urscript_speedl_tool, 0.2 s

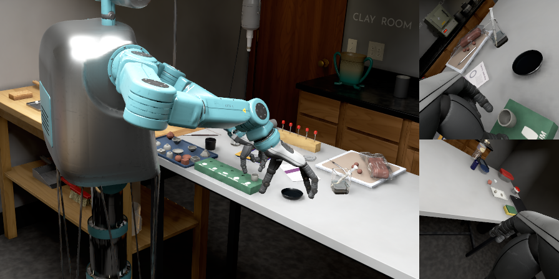R 216 607 1281, 0 100 1, 100 0 -2, 96, tips 15 -12 123, 21 106 124, 4 106 125. L 178 765 1772, -1 100 -1, -93 -1 -38, 25, tips 15 -19 124, 15 -75 125, 7 -44 74. Base. Camera 829, 1 35 94, 100 -4 0

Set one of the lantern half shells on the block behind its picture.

speedl(in_tool([0.000, 0.000, 0.000, 0.00, 0.00, 0.00]), a=5) # right
rq_move(0) # right
set_thumb([0.000, 0.000, 0.000]) # right
set_index([0.000, 0.000, 0.000]) # right
set_middle([0.000, 0.000, 0.000]) # right
speedl(in_tool([-0.199, 0.056, -0.021, 0.01, 0.00, 0.05]), a=5) # left
rq_move(185) # left
set_thumb([0.000, 0.000, 0.000]) # left
set_index([0.000, 0.000, 0.000]) # left
set_middle([0.000, 0.000, 0.000]) # left
set_base([0.000, 0.000, 0.00])
